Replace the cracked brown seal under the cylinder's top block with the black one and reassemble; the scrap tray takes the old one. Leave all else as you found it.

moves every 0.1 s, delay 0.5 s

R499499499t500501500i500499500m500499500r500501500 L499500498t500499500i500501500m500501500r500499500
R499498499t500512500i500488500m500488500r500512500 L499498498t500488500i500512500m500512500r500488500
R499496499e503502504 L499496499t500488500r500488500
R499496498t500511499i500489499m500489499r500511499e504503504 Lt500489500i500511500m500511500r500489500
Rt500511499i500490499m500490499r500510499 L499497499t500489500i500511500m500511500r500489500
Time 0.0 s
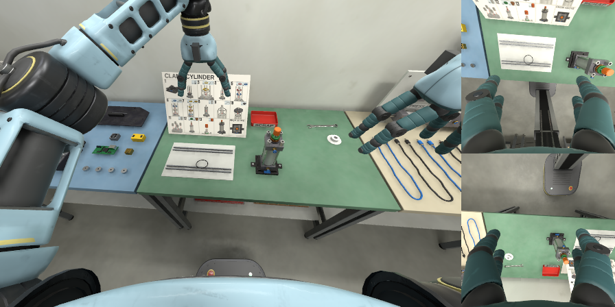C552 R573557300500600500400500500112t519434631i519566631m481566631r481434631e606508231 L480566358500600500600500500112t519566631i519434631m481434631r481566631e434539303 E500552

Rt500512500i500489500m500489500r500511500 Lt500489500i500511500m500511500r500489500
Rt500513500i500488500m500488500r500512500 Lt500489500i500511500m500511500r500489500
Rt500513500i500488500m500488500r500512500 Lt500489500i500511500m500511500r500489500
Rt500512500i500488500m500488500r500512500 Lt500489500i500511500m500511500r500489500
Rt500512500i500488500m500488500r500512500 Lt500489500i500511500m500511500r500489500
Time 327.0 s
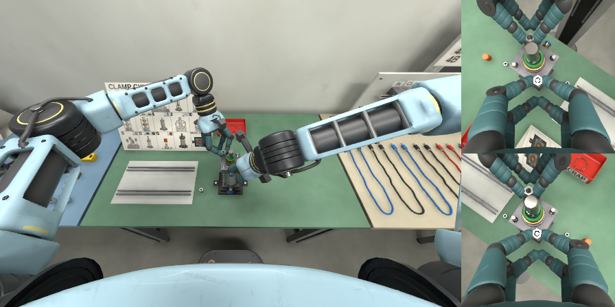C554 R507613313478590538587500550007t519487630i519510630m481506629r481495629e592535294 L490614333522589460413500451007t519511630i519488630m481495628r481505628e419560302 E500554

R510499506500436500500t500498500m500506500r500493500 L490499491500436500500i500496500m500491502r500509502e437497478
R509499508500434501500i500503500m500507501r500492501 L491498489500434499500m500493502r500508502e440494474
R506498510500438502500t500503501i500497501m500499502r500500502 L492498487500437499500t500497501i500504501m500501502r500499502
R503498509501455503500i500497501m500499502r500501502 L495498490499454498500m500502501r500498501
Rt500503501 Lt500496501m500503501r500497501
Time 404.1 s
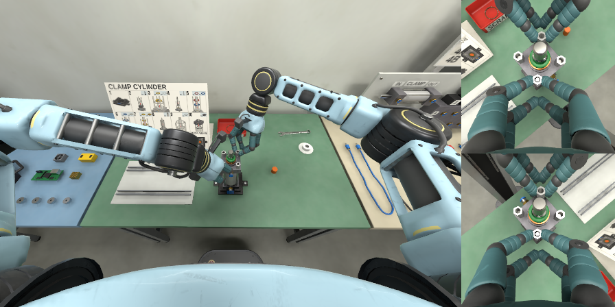C554 R508613332469590468428500570007t518487630i519511630m481506628r481495628e581564302 L490613313531590531571500430007t519510629i519487631m481495628r481506628e401546292 E500554

R495500508500451500500t500495500i500503500m500504500r500496500 L505500490500451501500t500506500i500495500m500492501r500507501
R493499509500439500500 L507500489500439500500i500495500m500491502r500509502e529492521
R490499508500435500500t500499500i500503500m500507501r500493501 L509499490501435500500t500504501i500497500m500492502r500508502e542493530
R488499506500434500500t500499501i500503501m500507502r500492502 L511498492501434500500i500499500m500494502r500506502e556494534
R490499503500445500500t500503501i500496501m500500502r500500502 L511497493502445499500t500497501i500505500m500502501r500498501e554497529
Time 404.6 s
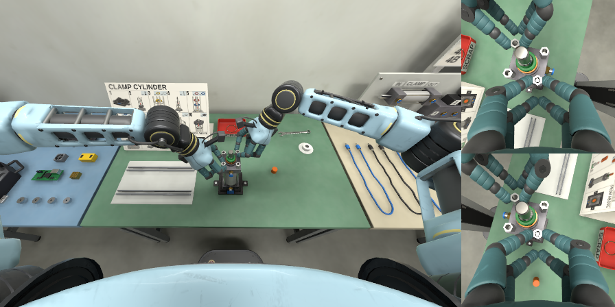C554 R509613330456589488472499596011t518486630i519513630m481507629r481493629e597563294 L489613315544589512528500404011t519513630i519485631m481493628r481508628e393548286 E500554

R493498500500465500500i500496501m500499502r500502502 L508498495502465499500e537499518
Rt500505500i500495500m500497501 Lt500495500i500505500m500505500r500495500e518502509
R499499498501494499500t500505500i500497500m500497500r500503500 Lt500495500i500505500m500504500r500496500
Rt500503499i500495498m500496498r500505498 Lt500497499i500505499m500504499r500496499
Rt500508496i500486494m500487494r500513494 Lt500494497i500512495m500511495r500489495
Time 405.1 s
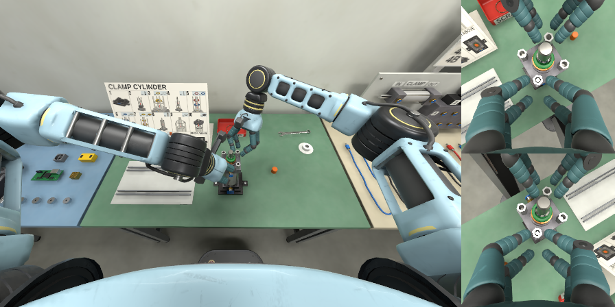C554 R506613334480589459409499542019t518482631i519517631m481515630r481485630e577563303 L491613312519590540591500457022t519519631i519480631m481483631r481517631e405544294 E500554

Rt500513494i500478489m500480490r500520490 Lt500489494i500520490m500518491r500482491
R501499499t500515493i500476487m500480489r500520489 Lt500487493i500523487m500519489r500481489
R503499498500512500500t500515493 L498499500500511501500i500523488
R507499497500532500500t500516493i500476487m500482490 L494499501500532501500t500486494i500524488m500517491r500483491
R510499494500551500500r500518489e554504486 L491499503500550500500
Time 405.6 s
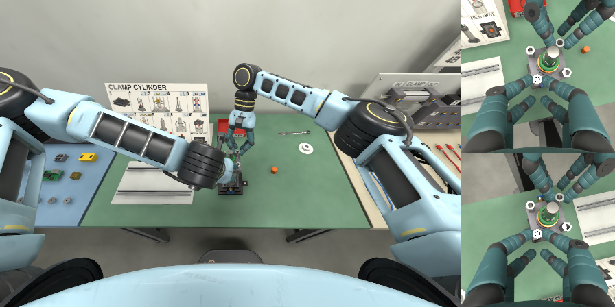C554 R505613334490589456402500521010t518486631i519512631m481510630r481490630e567562305 L492613312510589544598499478010t519512631i519486632m481489630r481511630e414545299 E500554

R511499492500562501500 L490499506500561500500
R510499489500566501500 L491499508500565499500
R509499487499567501500 L493499510501567499500t500487494i500525487
R506499488499555502500t500508497i500487494m500491495r500510495 L496499510501555498500t500494498i500513495m500509496r500491496
R503499492499534502500t501500500i500500499m500499500r500500501 L498499506501534498500t500501500i500501500m500500499r500500499e496501496
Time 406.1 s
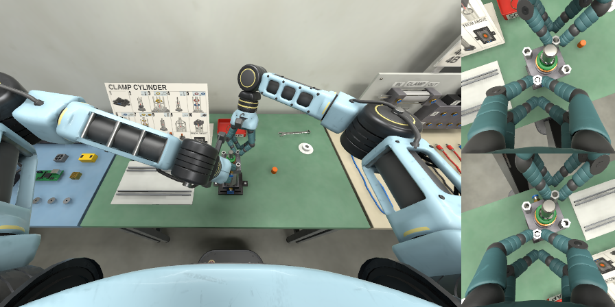C554 R506613333482589459408500540007t518487630i519510631m481505628r481495628e571563305 L491614312518589541591500459007t519511629i519487630m481495628r481505628e410545297 E500554

R501499497499504501500t500498500i500502500m500502500r500498500 L501499500501504499500t500502500i500498500m500498500r500502500e501497500
R498499504499473500500t500496500i500503500m500504500r500496500 L503499494501474501500t500504500i500496500m500496500r500504500
R496500508499451500500t500494500i500506500m500508501r500491500 L505500490500452501500t500506500i500494500m500492501r500508501
R493500509500439500500i500507500m500509502r500490501e444499529 L507500489500439500500t500505501i500494500m500491502r500509502
R490500508500435500500t500498501i500505500m500508502r500491502e436496527 L510499490501435499500t500504501i500498500m500492502r500508502
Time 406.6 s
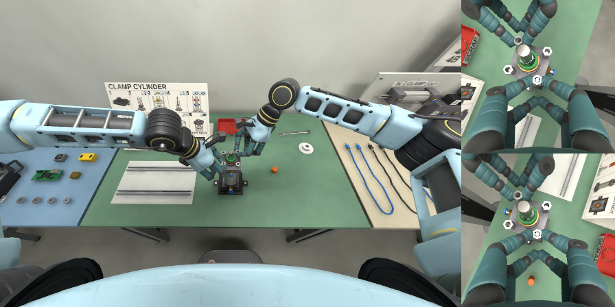C554 R509613331457590488471499596008t518487630i519511631m481506628r481495629e595563295 L489613315543589512529499404008t519511630i519487631m481494628r481506628e394546286 E500554

R488499506500434500500i500502500m500506501e430494523 L512498492502433499500m500494502r500506502
R490498503500445500500t500504501i500495500m500497501r500503501e438494517 L511498493502445499500t500496501i500505500m500503501r500498501
R493498500500465500500t500505500i500495500m500496500 L508498495502465500500t500496500i500505500m500504500
Rt500506500i500495500m500496500 Lt500495500i500505500m500505500r500495500
Rt500505500i500495500m500496500r500504500 Lt500495500i500505500m500503500r500496500
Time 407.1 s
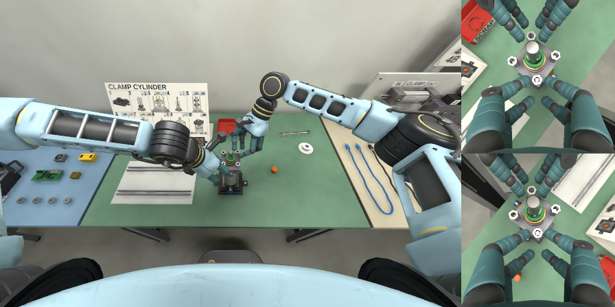C554 R508613333467589469431500572021t519481630i519518631m481514630r481485630e587564299 L490614313532590530569500427021t519518630i519480631m481486630r481514630e397544289 E500554

Rt500503499i500496499m500496499r500504499 L500499498t500498499i500503499m500503499r500497499
Rt500507496i500489495m500489495r500511495 Lt500494497i500511495m500510496r500490496
Rt500513493i500481490m500482490r500519490 Lt500490495i500519491m500517492r500483492
Rt500515492i500478488m500480489r500520489 Lt500487494i500524488m500520489r500480489
R503499498500511500500t500516493 L498499499500511500500
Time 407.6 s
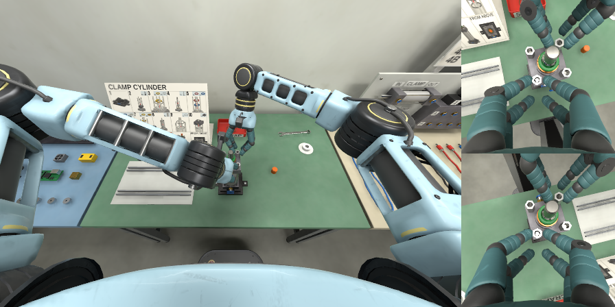C555 R505613333489589456402499522012t519486631i519514631m481514631r481486631e567562305 L492613312510589544597500478013t519514631i519484631m481487631r481514631e414543299 E500554

R507499497500532500500 L494499501500532500500t500486494i500524488m500517491r500483491
R510499494500551500500 L491500504500551500500
R511499492500562500500r500517491e564502479 L490500506500562499500
R510499490500566501500 L491499508500565499500m500517490r500483490
R508499488499567501500 L493499510500566499500
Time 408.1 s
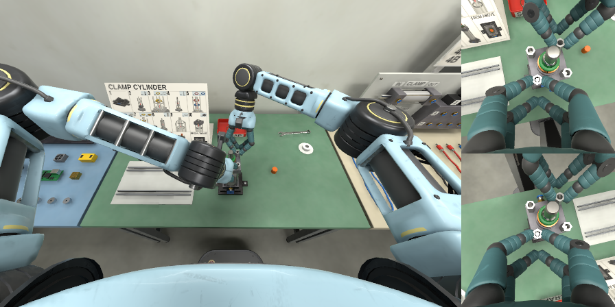C555 R505613333490589456402500522007t518488630i519511630m481505627r481495628e567562305 L492613312510589544597500478007t519510630i519487630m481495628r481506628e414543299 E500554

R506499489499556502500t500508497i500489495m500491496r500509496 L496499510501555498500t500493498i500513495m500509496r500491496e484505488
R503499492t500501500i500501500m500499500r500500499 L498499506501534498500t500501500i500501500m500500501r500500501
Rt500498500i500502500m500502500r500498500 L500499503t500502500i500498500m500498500r500502500
Rt500496500i500504500m500504500r500496500 Lt500504500i500496500m500496500r500504500
Rt500496500i500503500m500504500r500496500 Lt500506500i500494499m500492500r500508500
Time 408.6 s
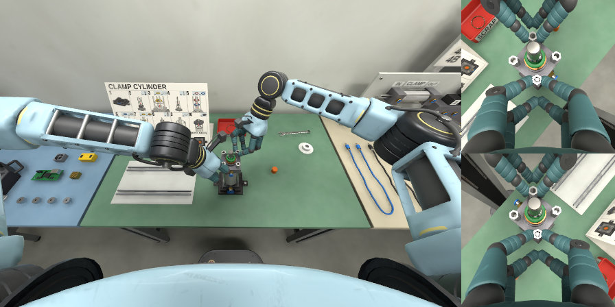C554 R508613332464590476442499582007t518488630i519511630m481505628r481495628e587563300 L489613314536590525557500418007t519510629i519487631m481495628r481506628e398544289 E500554

Rr500497500 Lt500507500m500491501r500509501
Rt500498500i500503500m500506501r500493501 Lt500504501i500498500m500491502r500508502
Ri500503501m500507502r500493502 Lt500502501
R500499499500497500500t500498501m500507502r500493502 L500500498500496500500m500496501r500504501
R499500503500479500500i500502501m500505502 L501500495500479501500
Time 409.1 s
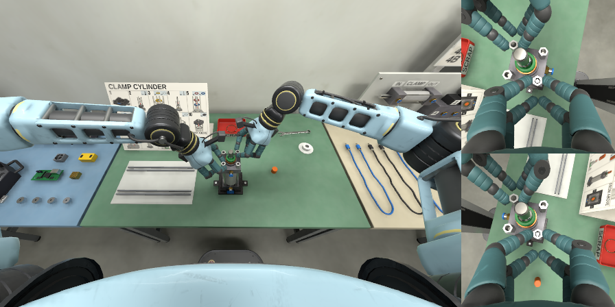C554 R509613330456589491478499598014t518485630i519515630m481509628r481491628e598562294 L489613316545589509521500402014t519514630i519483631m481492629r481509629e394545286 E500554

R497500507500459499500r500497501 L503500491500459501500
R494500510500443500500m500502501 L506500489500444500500
R491499509500437500500 L509499489501437499500
R489499507500435500500e432496526 L511498491501434499500
R488499505500437500500t500506500i500495500m500495500r500504500e431492520 L512498492502436499500t500495500i500504500m500504500r500495500
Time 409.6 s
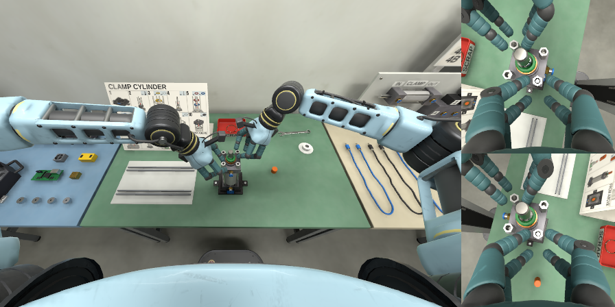C554 R509613330456589490476499597021t518481631i519518631m481516630r481483630e598562294 L489613316544589511524500403023t519519631i519480631m481482631r481518631e394545286 E500554

R491498502500455500500 L510498494502454499500
R495498500501475500500t500506500i500495500m500495500r500505500 Lt500495500i500504500m500504500
Rt500501500i500495500m500495500r500505500 L502499497501490500500t500495500i500504500m500504500r500495500
R500499498501497499500t500503499i500498499m500498499r500502499 Li500504500m500504500
Rt500508497i500491496m500491496r500508497 Lt500499500i500501500m500501500r500499500
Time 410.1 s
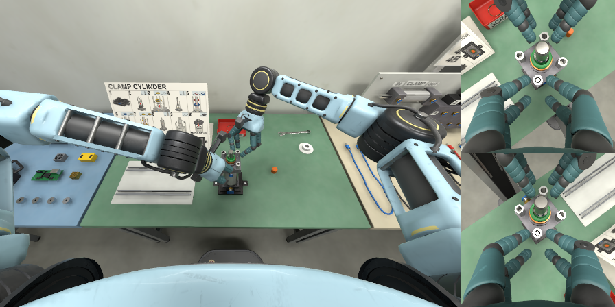C554 R507613333477589461413500550022t518481631i519519631m481519631r481481631e580563302 L491613313522590538586500449022t519519631i519481631m481481631r481519631e403543293 E500554

Rt500514494i500482491m500483491r500516492 Lt500494497i500510496m500508496r500492496
Rt500517491i500476487m500478488r500521488 Lt500488494i500518492m500517492r500483492
R500499499500504500500t500516492i500477488m500484491r500516491 L500499499500504500500t500486493i500522489m500520490r500480490
R504499497500522500500t500516492i500476487m500484491r500516491 L496499500500521500500t500486493i500523488r500484491
R507499495500542500500t500516493i500476488 L492500502500542500500t500485493i500525487m500516491r500484491e455498477
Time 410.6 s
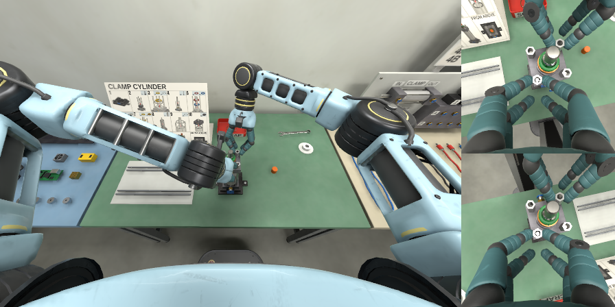C554 R505613334490589456402499521011t518486631i519513631m481512631r481488630e567561306 L492613312510589545598500478011t519512631i519485631m481487631r481512631e415542299 E500554

R510499493500558500500 L490500505500557500500
R510499491500565501500i500477488 L490499507500564500500r500484491
R509499489500567501500e561501472 L491499509500566499500
R507499488499563502500t500513495i500482492m500488494r500512494e552496472 L494499511500563499500t500489495i500519491m500512493r500488493
R504499490499545502500t500505498i500494497m500496498r500504498 L497499508501545498500t500496499i500507498m500504498r500496498
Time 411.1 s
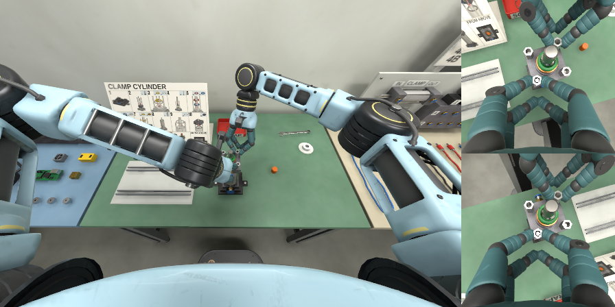C554 R506613333488589457404500527007t518488630i519511630m481505627r481494627e569562305 L492613312512589544596500472007t519510630i519487631m481494628r481505628e413542298 E500554

R501499495499520502500t500499500i500501500m500501500r500499500 L499499504501521498500t500501500i500499500m500499500r500501500
R499499501499487500500t500497500i500503500m500503500r500497500 L501499498501488499500t500503500i500497500m500497500r500503500
R496500507499460500500t500495500i500504500m500505500r500495500 L504500492500461501500t500505499i500495499m500495500r500505500
R494500509500443500500t500494500i500506500m500509502r500493502 L506500489500444501500t500507500i500494500m500492502r500509502
R491500509500436500500m500509502r500492502 L508499489501437500500i500497500m500492502r500509502
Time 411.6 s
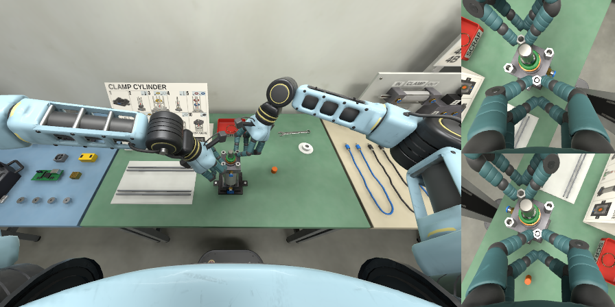C554 R509613331458590486466499594007t518488631i519511630m481505627r481494628e593563296 L489613315542590515534499406007t519510630i519486630m481494628r481505628e395543287 E500554

R490499507500434500500m500508502r500493502e434496524 L511498491502434499500i500499501m500493502r500508502
R489499504500437500500t501505500i500496500m500500502r500501502e432492520 L512498492502437499500t500497501i500503501m500501502r500499502
R492498501500455500500t501505500i500496500m500499501r500502501 L509498494502454499500i500504500m500502501r500498501
Rt500505500i500496500m500497501r500503501 L506498496i500505500m500503501r500497501
R498498499501490499500t500505500i500496500m500496500r500504500 L502498497501490500500t500495500i500505500m500504500r500496500
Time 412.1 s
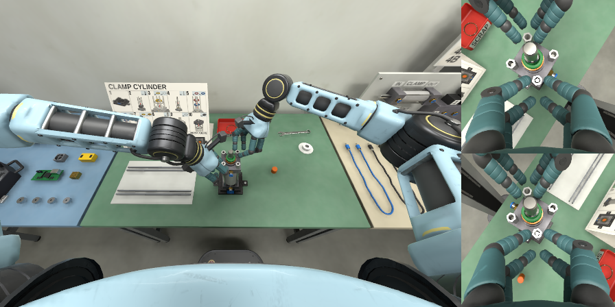C554 R508613332464589472438500578019t518481631i519517631m481512629r481487629e590563298 L489613314535590527562500421020t519517630i519481630m481487629r481512629e397542288 E500554

R499499498i500496500 L501499498i500505500
Rt500503498i500495498m500495498r500506498 Lt500498499i500503499m500503499r500497499
Rt500509496i500487494m500487494r500514494 Lt500494497i500511495m500510495r500490495
Rt500515493i500479489m500480489r500521489 Lt500489494i500520490m500518491r500482491
R501499499500504500500t500516493i500478489m500482490r500518490 L500500499500504500500t500487493i500523488m500519489r500480489
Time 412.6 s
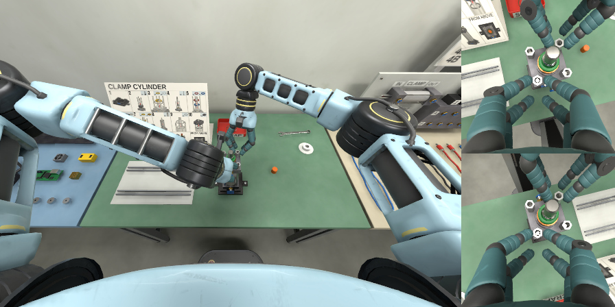C555 R505613334489589456403499523013t519485631i519515631m481514631r481486631e568562305 L492613312511589544597500477014t519515631i519484631m481486631r481514631e414541298 E500554

R504499497500522500500t500516493i500478489m500483491r500517490 L496500500500521500500t500487494i500523488m500516491
R508499495500542500500 L492500502500542500500t500487494i500524487m500517490r500483490e458500478
R510499493500558501500 L490499504500557500500i500524488m500517491e447499469
R510499491500564501500 L490499507500564500500
R509500488499566501500 L492499509500566499500
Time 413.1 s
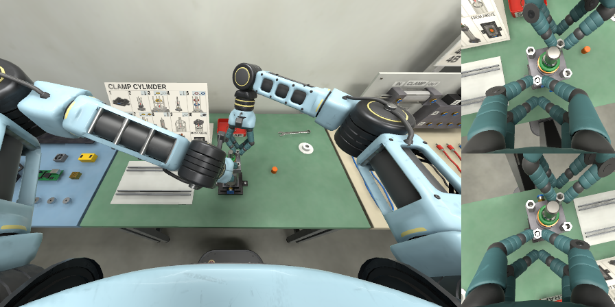C555 R505613333491589456402500521007t519488630i519511630m481506628r481495628e567561305 L492613312510589544598500478007t519511630i519487630m481495628r481506628e415541299 E500554

R507499488499563501500t500512495i500484492m500487493r500513493e552497472 L494499511501564498500t500490496i500519491m500513493r500487493
R504499490499545502500t500504499i500494498m500496498r500505498e535496479 L497499508501545498500t500497499i500507498m500504498r500495498
R502499495499520501500t500499500i500501500m500501500r500499500 L499499504501521498500t500501500i500499500m500499500r500501500
R499500501499487501500t500497500i500503500m500503500r500497500 L502499497501488500500t500503500i500497500m500497500r500503500
R496500506499461500500t500495500i500504500m500505500r500495500 L504500492500461501500t500504500i500495500m500495500r500505500
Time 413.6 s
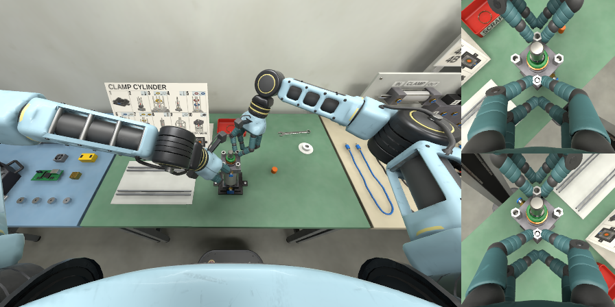C554 R508613332466590472435499576007t518488630i519511630m481506628r481495628e584563301 L489613313533590528565500424007t519510629i519487630m481495628r481506628e400541291 E500554

R494500509500444500500t500494500i500506500m500508501r500491501 L506500489500444501500
R492499509500437500500t500496500m500509502r500490502 L508499489501436500500i500498500m500495501r500505501
R489499507500434500500m500507502r500492502e432496526 L510498491502434499500t500503501i500499500m500494502r500506502e549493530
R489499505500437500500t500504501i500497501m500499502r500501502e432493520 L512498492502437499500t500498501i500504500m500499502r500500502
R491498502500454499500t500504500m500498501r500503501 L509498494502454499500m500501502r500499502
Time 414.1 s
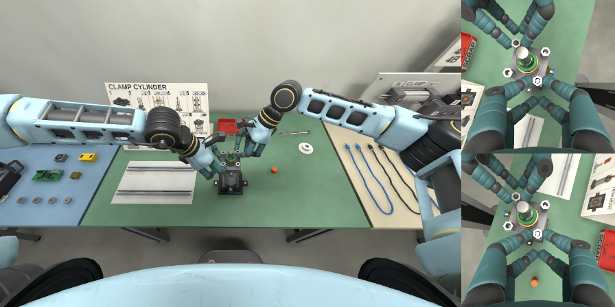C554 R509613331457589486467499594012t518485631i519514630m481508628r481493629e597562294 L489613315543589514533500406012t519513630i519485631m481492628r481508628e394543286 E500554

Rt500505500m500496500r500504500 Lt500496500i500504500
R499499498501490499500t500505500i500495500m500496500r500504500 Lt500496500i500504500r500498500
Rt500503499i500495498m500496499r500505498 L501499498t500499500i500503499m500503499r500497499
Rt500507497i500488495m500489496r500512495 Lt500493497i500512495m500512495r500488495
R500499499t500512494i500481491m500482491r500519491 Lt500488494i500521490m500520490r500480490
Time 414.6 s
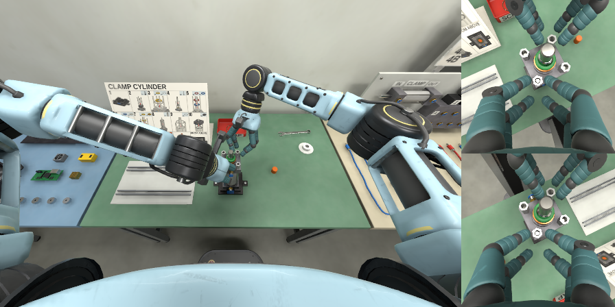C555 R506613334483589457406499535019t518482631i519517631m481516631r481484631e574563304 L492613312516590541593500464016t519515631i519483631m481486630r481513630e409539295 E500554

Rt500515493i500477488m500480489r500520489 Lt500486492i500524487m500521488r500479488
R501499499500504500500 L500500499500503500500t500485493i500524487
R504499497500521500500t500515493i500477488m500482490r500517490 L496500500500521500500t500486494i500524488
R508499495500542500500i500478488 L492500502500542500500r500482490
R510499493500558501500e560504483 L490499505500558500500
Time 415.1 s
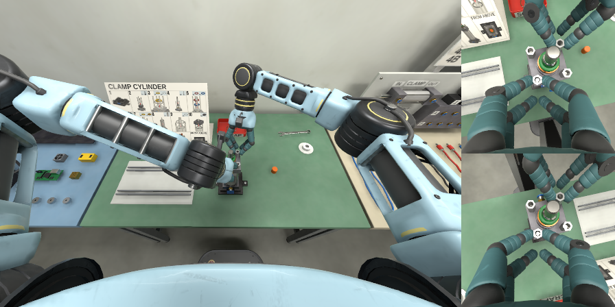C554 R505613334490589456402500521009t518487630i519512630m481507629r481494628e567562305 L492613312510589544598500478009t519511630i519486631m481493629r481506629e416539298 E500554

R510499491500564501500 L490499507500564500500
R509499488499567501500 L492500509500566499500
R507499487499563501500t500512495i500483492m500487493r500513493 L494499511501563498500t500490496i500519492m500514493r500486493
R504499490499545502500t500504499i500494498m500495498r500504498 L497499508501545498500t500497499i500507498m500505498r500495498
R502499495499520502500t500499500i500501500m500501500r500499500 L499499504501520499500t500501500i500499500m500499500r500501500e498501499
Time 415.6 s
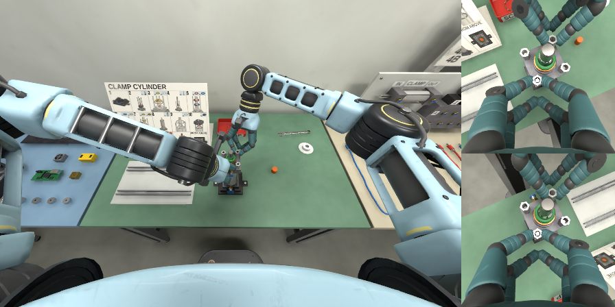C554 R506613333479590461412500547007t518488630i519511630m481506628r481495628e573562304 L491613312521589539588500452007t519510630i519487630m481495628r481505628e409539296 E500554

R499499501499487501500t500497500i500503500m500503500r500497500 L502500497501488500500t500503500i500497500m500497500r500503500
R497500506499461500500t500495500i500504500m500505500r500496500 L504500492500461501500t500504500i500495500m500495500r500505500
R494500509500444500500 L506500489500444500500t500507500i500493500m500491501r500509501
R491499509500436500500t500498500i500503500m500505501r500494501e440497528 L508499489500436499500t500505501i500495500m500491502r500509502
R489499507500434500500t500499500i500503500m500506501r500492502 L510498491501434499500i500499500m500493502r500508502
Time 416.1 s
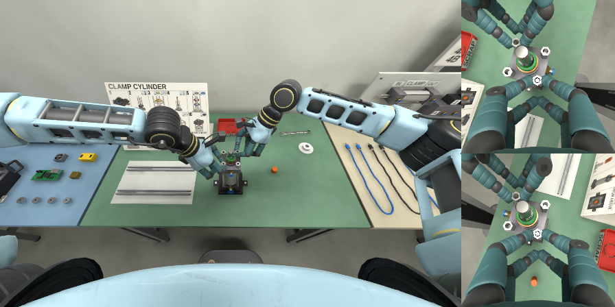C554 R509613331457590488472499596008t518488630i519512630m481506628r481495628e596562295 L488613315543589512528500404008t519511630i519487631m481494629r481506629e395542286 E500554

R488498505500437500500t501503501i500496501m500500503r500499503 L512498492502437499500t499497500i500504500m500502501r500498501e558497532
R491498502500455500500i500496501m500499502r500500502 L510498494502454499500t499495500e547497523
R496498500501475499500t500504500i500496500r500503501 Li500504500
R499499498501490499500t500503500m500499500r500501500 L503499497501490500500t500496500i500504500m500503500r500497500
Rt500505498i500492497m500493497r500507497 Lt500497500i500504500
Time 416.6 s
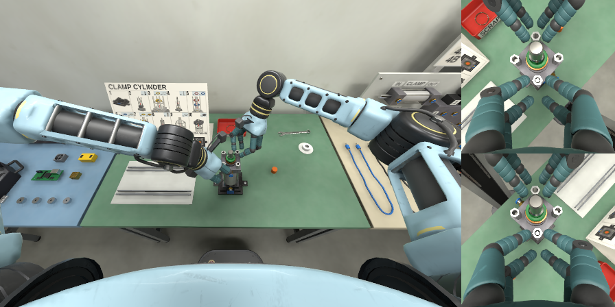C554 R507613333470589466424500565018t518482630i519516631m481512629r481489629e585564300 L490613313529590533575500434023t519518631i519480631m481485630r481515630e400539290 E500554

Rt500510496i500483493m500484493r500516493 Lt500499500i500501500m500499500r500501500
Rt500516493i500475487m500476488r500523488 Lt500497499i500507498m500506498r500494498
Rt500516492i500476487m500481489 Lt500491496i500516493m500515493r500485493
Ri500476487m500481489r500518489 Lt500485493i500524488m500523488r500477488
Rt500516493m500482490r500518490 Lt500486493
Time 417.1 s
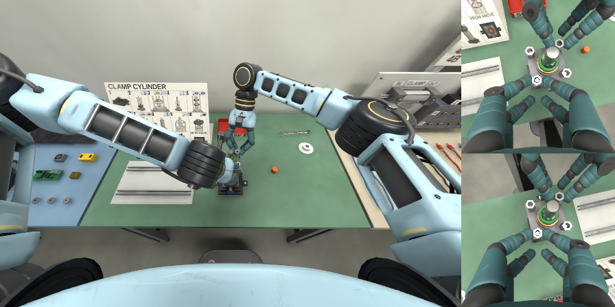C554 R505613334490589456402500522011t519486631i519513631m481512631r481488631e567561305 L492613312510589544598500478012t518513631i519484631m481488631r481512631e416538298 E500554

R501499499500504500500 L499499499500504500500i500523488
R505499497500521500500 L496500500500521500500m500517491r500483491
R508499495500542500500 L492500502500542500500
R510499493500557500500e560505482 L490500505500557500500
R511499491500564501500e565501476 L490499507500564500500
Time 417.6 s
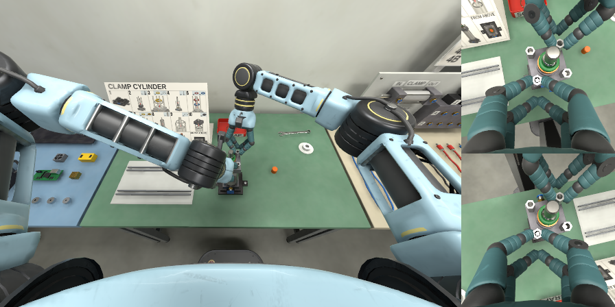C554 R505613334490589456402500521007t519488630i519511631m481505628r481495628e567561305 L492613312510589544598500478007t518510630i519487631m481495628r481505628e416538298 E500554

R509500488500567501500 L491499509500566499500
R507500487499564502500t500512495i500482491m500486493r500514493 L494499511501563499500t500490496i500518492m500513493r500487493
R504499490499545502500t500504499i500494498m500495498r500505498 L497499508501545498500t500497499i500506498m500505498r500495498
R502499494498520501500t500499500i500501500m500501500r500499500 L499499504501521499500t500501500i500499500m500499500r500501500
R499499501499487500500t500497500i500503500m500503500r500497500 L501499498501488500500t500503500i500497500m500497500r500503500
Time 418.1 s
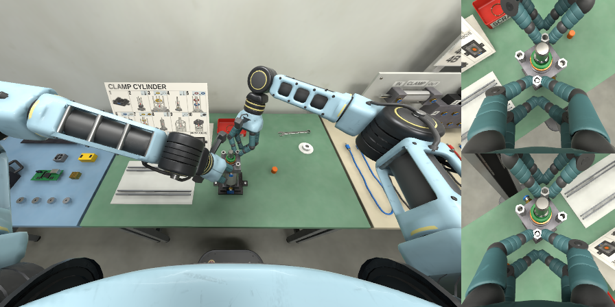C554 R507613333472590466422500562007t519488630i519511631m481505628r481495628e578563303 L490613313528590535578500437007t518510630i519487630m481495629r481505629e405539293 E500554

R496500507499461500500t500495500i500504500m500505500r500495500 L503500492501461500500t500505500i500495500m500495500r500505500
R494500509500444500500t500493500i500507500m500509501r500491501 L506500489500444500500t500507500i500494500m500491501r500509501
R491500509500436500500t500495501i500505500m500509502r500491502e440499528 L509499489501437499500t500506501i500497501m500491502r500510502e536488523
R489499507500434500500t500499501m500507502r500492502e432495525 L511498491501434499500m500492502e551491530
R489499505500437500500t500504500i500495500m500498501r500502501e431493520 L512498492502437499500t500497501i500504500m500502501r500498501e559494531
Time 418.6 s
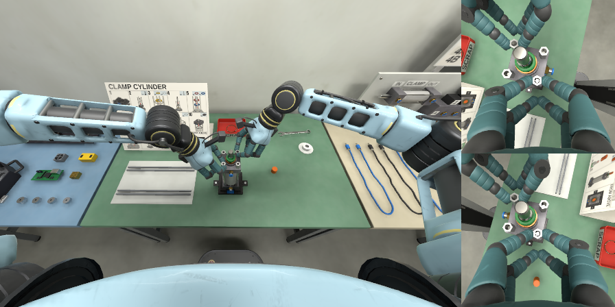C554 R509613330456589490475499597010t518486631i519513631m481507629r481493629e597562294 L489613316544589511524500403010t518512630i519485631m481493629r481507629e395541287 E500554

R492498502500455500500t500505500i500495500r500504501 L509498494502454499500i500505500r500496501
R496498499500475500500t500505500i500495500m500495500 Lt500495500i500506500
Rt500505500i500495500r500503500 L503499497501490500500t500495500i500505500m500503500r500497500
R499499498t500502499i500497499m500497499r500503499 Lt500498499i500503499m500503499r500497499
Rt500507497i500488495m500489495r500512495 Lt500494497i500511495m500510496r500489495
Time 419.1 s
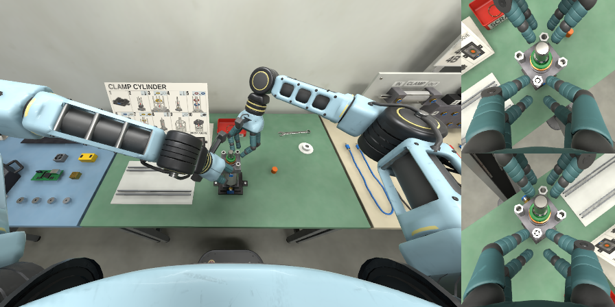C554 R507613333477589461413500550022t518480631i519519631m481517631r481483631e579563303 L491613313523590538586500449023t518519631i519480631m481483631r481517631e405537292 E500554

Rt500513494i500480490m500481490r500520490 Lt500489495i500519491m500518492r500481491
Rt500517492i500476487m500478488r500523487 Lt500486493i500524487m500521488r500478488
R501499498501503500500r500519489 L500499499500504500500i500524488m500518490r500482490
R505499497501521500500i500478488m500482490 L496499500500521500500t500487494i500525488m500518490r500482490
R508499495500542500500 L492499502500542500500i500525487
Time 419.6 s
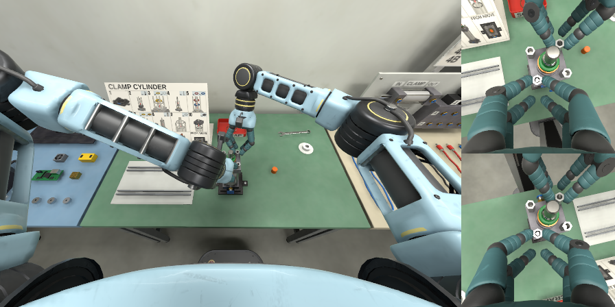C554 R505613334490589455402499522011t518486631i519513631m481512631r481488631e567562305 L492613312510589545598500478011t518513631i519485632m481488631r481512631e417537298 E500554

R511499493500558500500e559505483 L490499504500557500500
R511499491499564500500t500515493e564502476 L490500507500564500500
R509499488499566501500e560498473 L492499509500566499500
R507499487499563502500t500512495i500483492m500486493r500514493 L494499510501563499500t500490496i500519491m500514493r500486493
R504499490499545502500t500504499i500494498m500495498r500505498 L497499508501545498500t500497499i500507498m500505498r500495498
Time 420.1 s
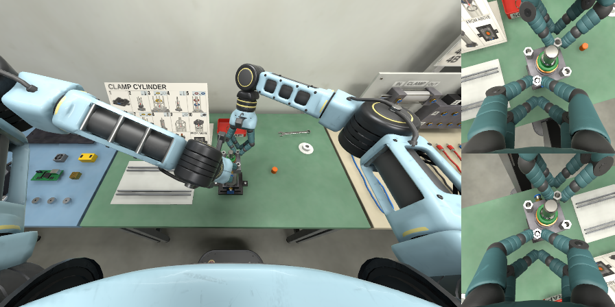C555 R506613333485589458406500533007t518488630i519511630m481505628r481495629e569562305 L492613312515589543594500467007t518510629i519487631m481494628r481505628e415537297 E500554

Rt500499500i500501500m500501500r500499500 Lt500501500i500499500m500499500r500501500
Rt500497500i500503500m500503500r500497500 Lt500503500i500497500m500497500r500503500
Rt500495500i500504500m500505500r500495500 L500499500t500505500i500495500m500495500r500505500
Rt500494500i500506500m500508501r500491501 Lt500507501i500494500m500492501r500509501
Rt500496501m500509502r500491502 Li500497500m500491502r500510502
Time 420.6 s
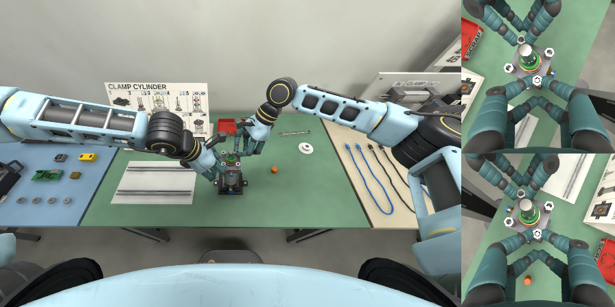C554 R509613331459590482458499591007t518487630i519511630m481506628r481495629e594562296 L489613315541590518541499409007t518510629i519487631m481494628r481505628e397538287 E500554

Rm500508502r500492502 Lt500503501m500493502r500508502
Rr500495501 Lm500495501r500505501
R500500501500489500500 L501500497500489500500
R498500505500469499500r500498500 L502500493500469501500r500502500
R495500508500450499500m500501500 L505500489500451501500
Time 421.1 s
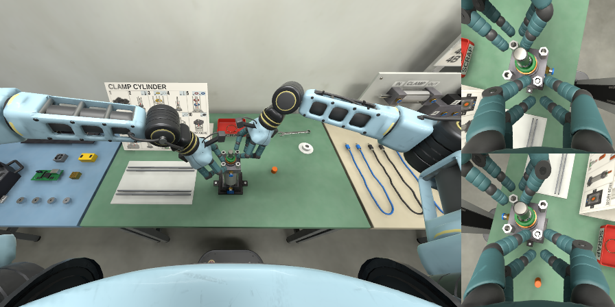C554 R509613330455589491478500598019t518481630i519517631m481512629r481487630e598562293 L488613316545589509521500402020t518517630i519481631m481487629r481512629e395540286 E500554

R492500509500439500500 L507500488500440500500
R490499508500435500500e435498527 L509499490501436499500
R489499506500434500500e430493523 L511499492501434499500
R490498503500445500500t500505500i500496500m500496500r500505500 L511498494502445499500t500495500i500505500m500505500r500496500
R494499501501465500500 L508498495502465499500
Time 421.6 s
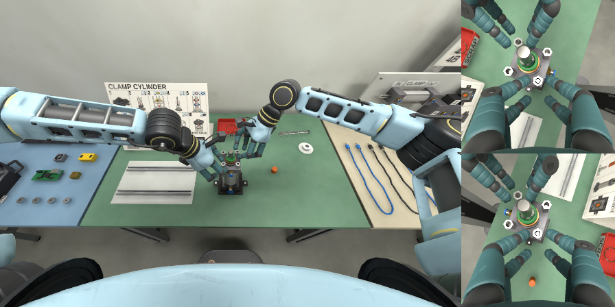C554 R509613331459589482460500592023t518480631i519519631m481518631r481481631e595562295 L489613315541589517539500408022t518519631i519481631m481481631r481519631e396539287 E500554

R497499499t500505500i500496500m500496500r500505500 Lt500495500r500496500
Rt500505500i500496500m500496500r500505500 Lt500495500i500505500m500505500r500496500
Ri500496500m500496500r500504500 Li500500501r500496500
Rt500502499i500498499m500498499r500503499 Lt500499500i500502500m500501500r500499500
Rt501507497i500490496m500491496r500510496 Lt500495497i500511495m500509496r500491496
